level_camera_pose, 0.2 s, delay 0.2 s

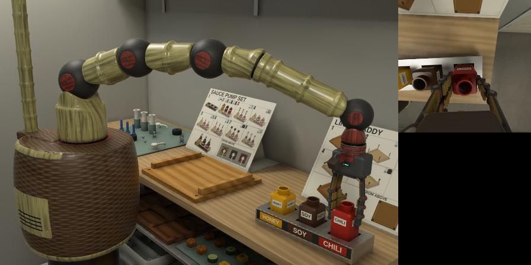R 395 556 1132, -1 100 0, 67 1 -74, 57. Base. Camera 664, 0 28 96, 100 0 0
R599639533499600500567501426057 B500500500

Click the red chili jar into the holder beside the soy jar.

R598646533499600500567501426048
